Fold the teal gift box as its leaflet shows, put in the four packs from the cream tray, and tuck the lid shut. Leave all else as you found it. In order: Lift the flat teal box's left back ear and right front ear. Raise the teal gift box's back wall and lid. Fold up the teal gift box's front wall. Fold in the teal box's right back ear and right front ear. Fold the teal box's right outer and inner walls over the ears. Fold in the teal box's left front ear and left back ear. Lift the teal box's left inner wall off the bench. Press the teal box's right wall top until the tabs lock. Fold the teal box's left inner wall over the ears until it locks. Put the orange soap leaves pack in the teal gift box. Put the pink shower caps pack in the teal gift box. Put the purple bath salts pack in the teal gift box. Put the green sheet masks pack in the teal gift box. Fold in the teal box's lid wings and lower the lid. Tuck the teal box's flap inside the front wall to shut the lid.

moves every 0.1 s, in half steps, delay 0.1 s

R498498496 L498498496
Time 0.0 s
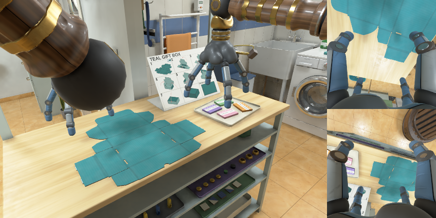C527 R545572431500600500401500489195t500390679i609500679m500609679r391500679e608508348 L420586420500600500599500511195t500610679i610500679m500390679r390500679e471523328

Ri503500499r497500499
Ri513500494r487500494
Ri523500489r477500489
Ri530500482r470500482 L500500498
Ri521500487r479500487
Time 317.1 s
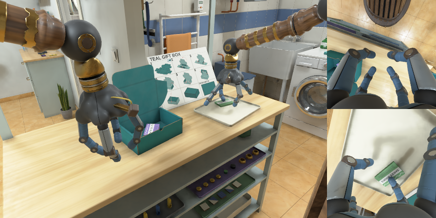C527 R582620511503600494459507591069t500456679i646500658m500544678r355500658e642505444 L465585368511599509514507401055t500537679i537500679m500462679r463500679e389472296

R492482517504500502500
R479474543511500505500m500499500
R479478543511500505500
R488488520506500503500m500499499
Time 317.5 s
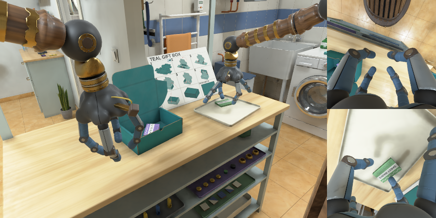C527 R580617516501600497459503591070t500456679i646500658m500545680r355500658e642505445 L465585368511599509514507401055t500537679i537500679m500462679r463500679e389472296

R498494502
hold
hold
hold
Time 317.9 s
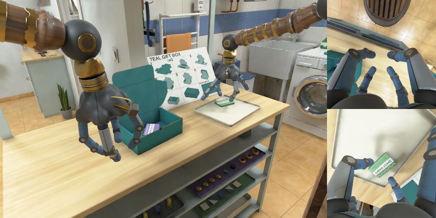C527 R579616519500600500459500591069t500456679i646500658m500544679r355500658e642504445 L465585368511599509514507401055t500537679i537500679m500462679r463500679e389472296

R500508500
R498520502
R498524500e479506509
R498522498
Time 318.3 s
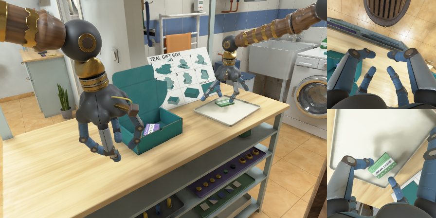C527 R579618519500600500459500591069t500456679i646500658m500544679r355500658e640505446 L465585368511599509514507401055t500537679i537500679m500462679r463500679e389472296

R500522498
R500520498
R502510498
hold
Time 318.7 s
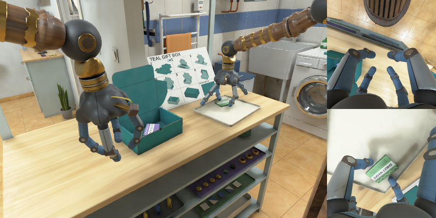C527 R578623520500600500459500591069t500456679i646500658m500544678r355500658e637507446 L465585368511599509514507401055t500537679i537500679m500462679r463500679e389472296

hold
hold
Rt500506500m500495500
Rt500511500m500490500
Rt500512500m500489500
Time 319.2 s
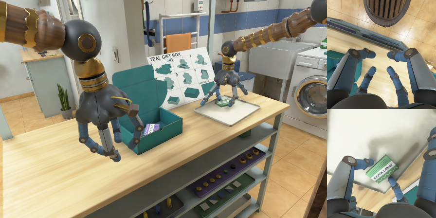C527 R578623519500600500459500591063t500459679i646500658m500542679r355500658e637507446 L465585368511599509514507401055t500537679i537500679m500462679r463500679e389472296

Rt500511500m500489500
Rt500502499m500497499
Rt500504497i497500503m500493496r503500503
Rt500507495i493500506m500488494r506500505
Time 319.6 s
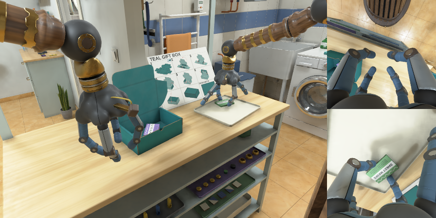C527 R578623520500600500459500591054t500464679i645500658m500538679r355500658e637507446 L465585368511599509514507401055t500537679i537500679m500462679r463500679e389472296

Rt500508496i493500506r508500506
Rt500509497i492500506r508500506
Ri492500506r508500506
Ri492500506r508500505
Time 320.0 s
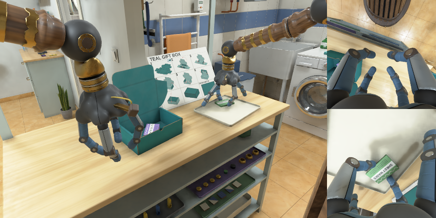C527 R578623520500600500459500591053t500464679i637500665m500537678r363500665e637507446 L465585368511599509514507401055t500537679i537500679m500462679r463500679e389472296

Ri492500505r508500505
R500500498i492500505r508500505
R500496498i494500504r508500504
R500484500i493500504m500488496r508500504
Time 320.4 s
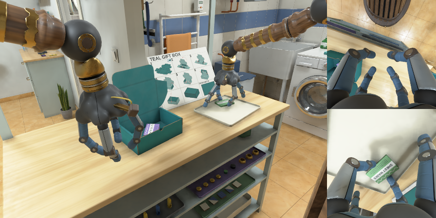C527 R578623519500600500459500591053t500465679i627500672m500537678r373500671e637507446 L465585368511599509514507401055t500537679i537500679m500462679r463500679e389472296

R502466500i496500502r507500504
R502444498
R500426496i498500501r504500503e525466509
R493416491500498500500e526462511
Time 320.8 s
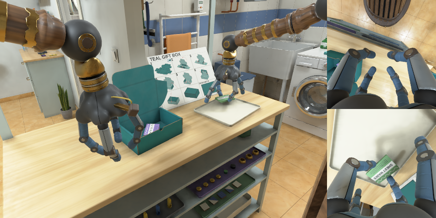C527 R578615520500600501459499591053t500465679i622500675m500537679r381500675e641505446 L465585368511599509514507401055t500537679i537500679m500462679r463500679e389472296

R486416482500494500500e522464511
R467432464498488500500
R447454442498482500500
R431470428498476500500e491496509
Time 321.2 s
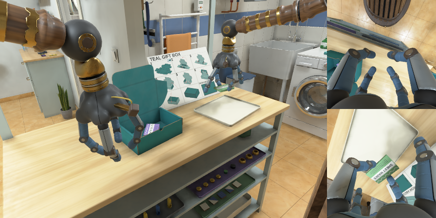C527 R573599514500600501453499588053t500465679i620500676m500537679r383500677e648497447 L465585368511599509514507401055t500537679i537500679m500462679r463500679e389472296

R426478422500474498500e484496514
R424480421500474500500e478498515
R424480419498474500500e472500516
R426482422498472500500e466502516
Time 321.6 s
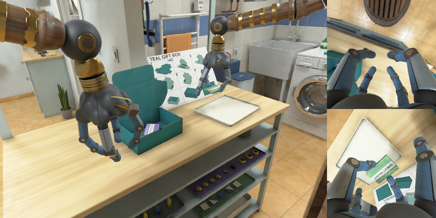C527 R557594498500600501437499578053t500465679i620500676m500537679r383500677e646496448 L465585368511599509514507401055t500537679i537500679m500462679r463500679e389472296

R424488423498472500500e458506519
R422492423498474500500e452506520
R420496423498474500500e444508521
R420498425500474500500e440510519
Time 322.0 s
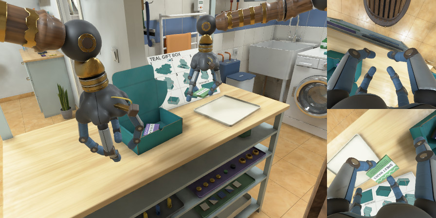C527 R540592481500600501422500563053t500465679i620500676m500537679r383500677e639497452 L465585368511599509514507401055t500537679i537500679m500462679r463500679e389472296

R420500425500472500500e436512518
R420498425498472500500e431510516
R420498425498474502500e428508517
R421500427500474502500
